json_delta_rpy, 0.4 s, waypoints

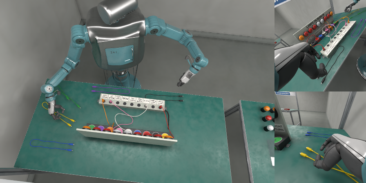R 423 -495 53, 35 49 -80, 84 -54 3, 10, tips 18 29 107, 18 64 107, 6 44 74. L 376 396 189, -17 -20 -97, -77 64 0, 10, tips 17 -29 106, 17 -65 108, 6 -43 74. Base. Camera 881 -60 1293, -40 11 -91, 20 98 3

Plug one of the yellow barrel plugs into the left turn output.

{"right": {"position": {"x": 23.9, "y": 35.7, "z": -52.3}, "rotation": {"roll": -4.2, "pitch": 4.9, "yaw": -4.6}, "thumb": {"thumb_x": -0.1, "thumb_y": 0.3, "thumb_z": 0.2}, "index": {"index_x": 0.2, "index_y": -0.9, "index_z": -0.6}, "middle": {"middle_x": -0.1, "middle_y": 0.2, "middle_z": 0.1}}, "left": {"position": {"x": 0.1, "y": -0.1, "z": -0.1}, "grip": 0.11, "thumb": {"thumb_x": 0.0, "thumb_y": 0.6, "thumb_z": 0.4}, "index": {"index_x": -0.2, "index_y": 0.3, "index_z": -0.1}, "middle": {"middle_x": 0.0, "middle_y": -0.3, "middle_z": 0.2}}, "base": {"forward": -0.1, "left": -0.1, "turn_left": 0.0}}
